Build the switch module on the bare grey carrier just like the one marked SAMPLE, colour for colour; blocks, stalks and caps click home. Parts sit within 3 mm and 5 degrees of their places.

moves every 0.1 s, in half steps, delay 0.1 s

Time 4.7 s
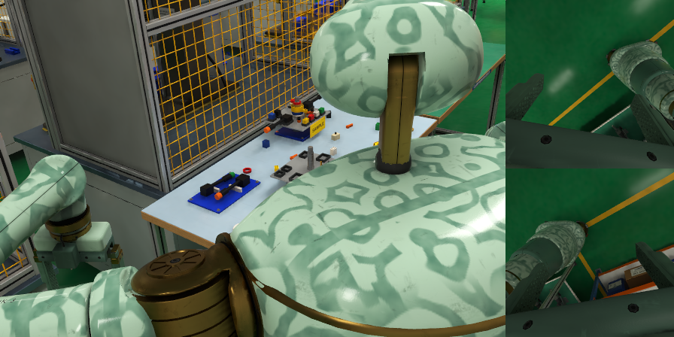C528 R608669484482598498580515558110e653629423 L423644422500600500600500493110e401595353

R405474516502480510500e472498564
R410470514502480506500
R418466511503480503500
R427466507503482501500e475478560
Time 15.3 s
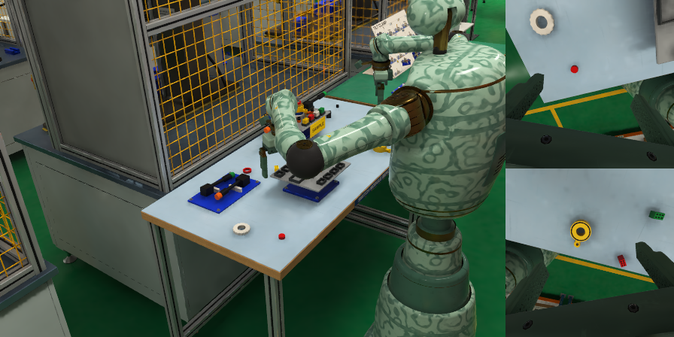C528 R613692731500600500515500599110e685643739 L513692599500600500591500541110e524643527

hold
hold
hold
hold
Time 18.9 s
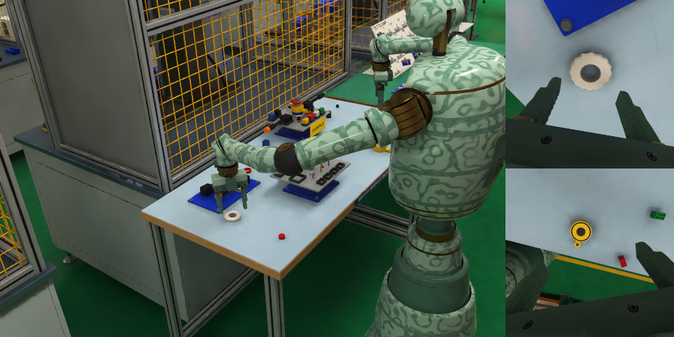C528 R613692730500600500515500599110e685644739 L471734614504599486597499525070e517664570

L495528513
L499528503
L500522496
L501512497
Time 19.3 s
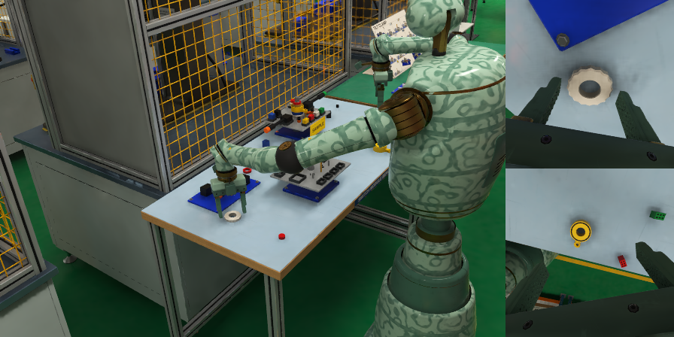C528 R613692730500600500515500599110e685644739 L470740616505599486597499525070e519666576

L502504499
hold
hold
L502500499500500500460
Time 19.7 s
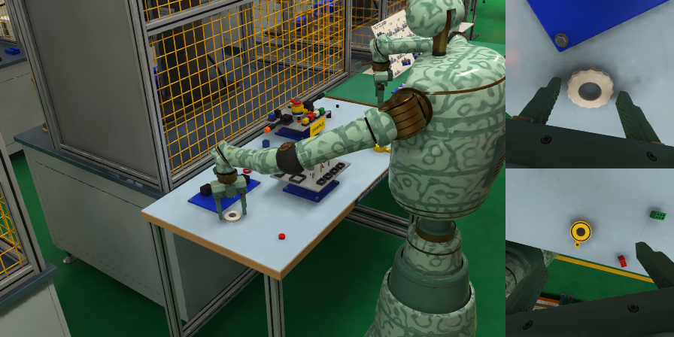C528 R613692730500600500515500599110e685644739 L470741616505599486597499525070e519667576

L500500500498500501460
L500498500498500501460
L500500500500500500490
L502500499502500499490
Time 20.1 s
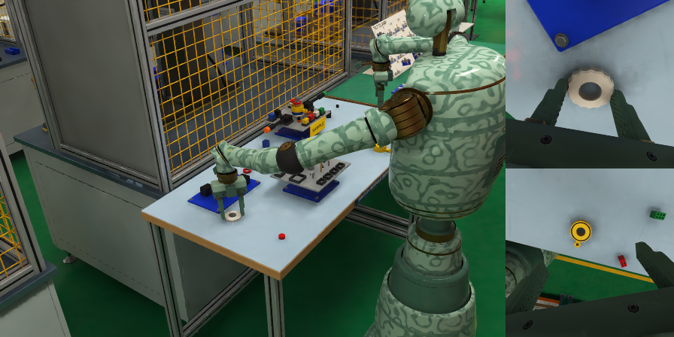C528 R613692730500600500515500599110e685644739 L470741616505599485597499525055e519667577

L502500499500500500490
hold
hold
hold
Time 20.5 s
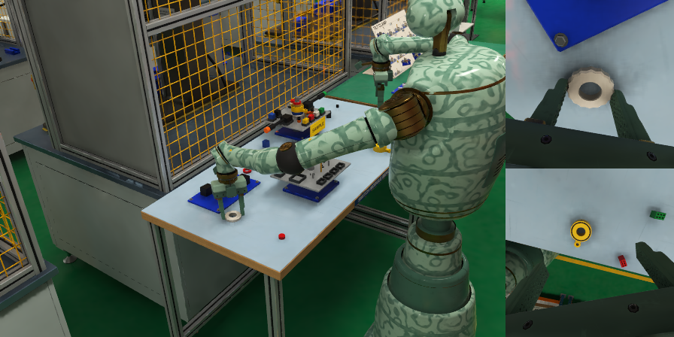C528 R613692730500600500515500599110e685644739 L470741616505599485597499525055e519667577

hold
L506474504
L516448513
L544432527500498500500
L572430543
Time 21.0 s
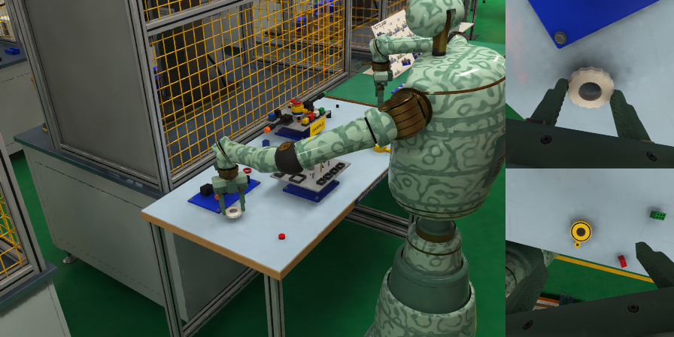C528 R613692730500600500515500599110e685644739 L472736617504599485597499525055e518665574

L591428551499498498500
L599430554501496497500
L599430554
L599430554498498496500
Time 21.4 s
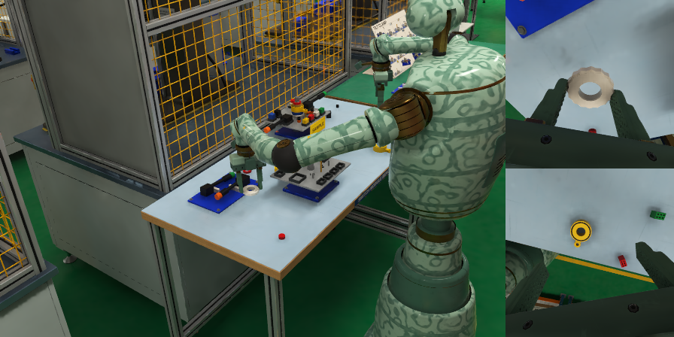C528 R613692730500600500515500599110e685644739 L489721628504599486596500527055e516661569

L599430556498496496500
L600432558
L599432556499498498500
L599430554499496498500
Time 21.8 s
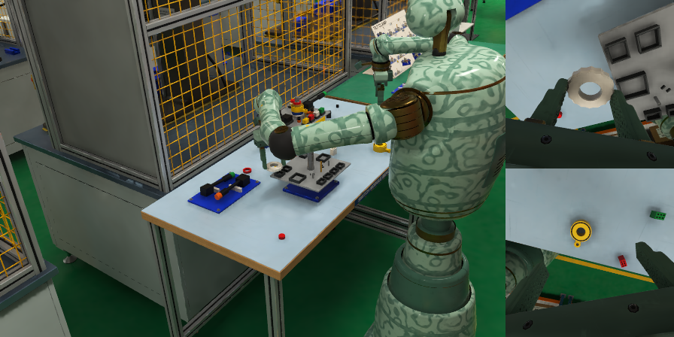C528 R613692730500600500515500599110e685644739 L510706640505599485596499529055e514652575

L599430556
L597434555499498498500
L585460549499498498500
L570490538
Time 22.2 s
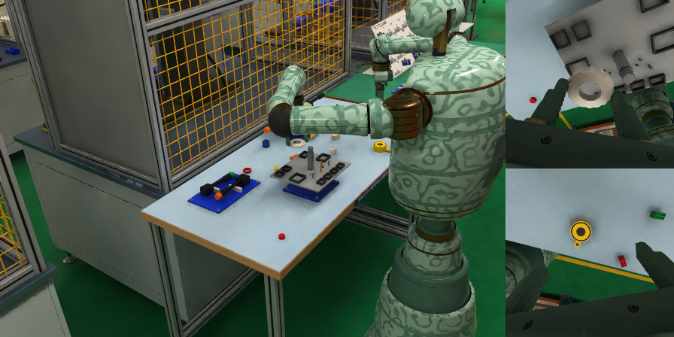C528 R613692730500600500515500599110e685644739 L530692651506599485595499531055e515641588

L539520521502498499500
L513534505
L502526499
hold
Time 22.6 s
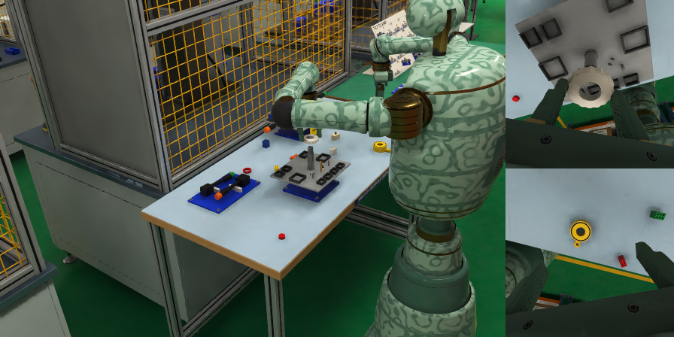C528 R613692731500600500515500599110e685644739 L540695657506599485595499533055e517641595

L500498500500500500500
hold
L500500500
L499508498
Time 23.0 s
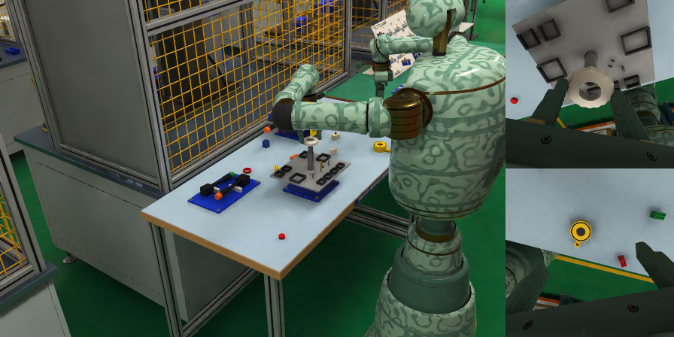C528 R613692730500600500515500599110e685644739 L540696657506599485595499533055e517642595

L501518497
L501528497
L499532498e504530498
L499526498
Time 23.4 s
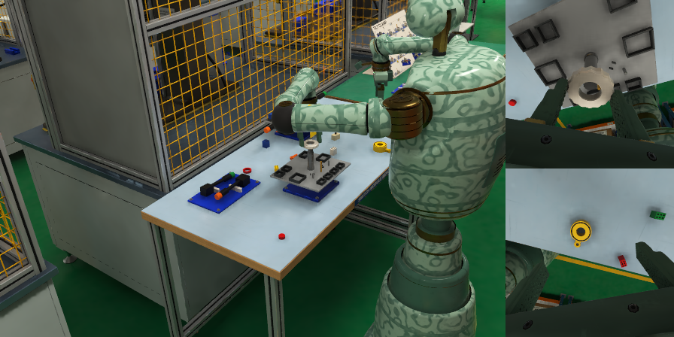C528 R613692730500600500515500599110e685644739 L540699657506599485595499532055e517644595

L502518499501498502500
L502514499
L500514500
L500520500
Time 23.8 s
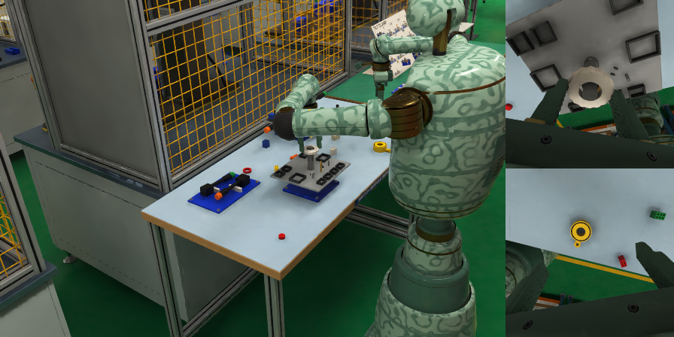C528 R613692730500600500515500599110e685643739 L540704656506599485594499533055e518649594

L502528499
L501540497
L499546498
L500540500
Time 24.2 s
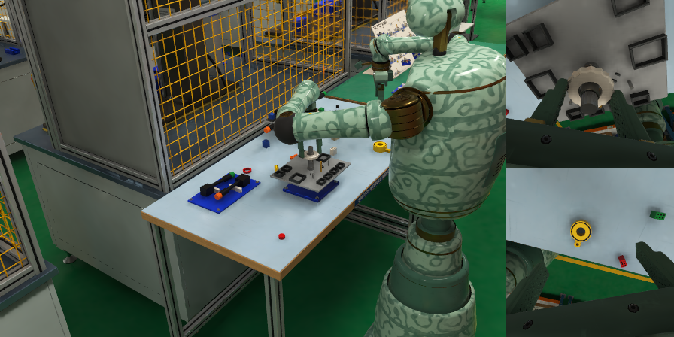C528 R613692730500600500515500599110e685643739 L540711656506599485594499533055e519653594

L500530500
L502520499
L502512499
L500512500
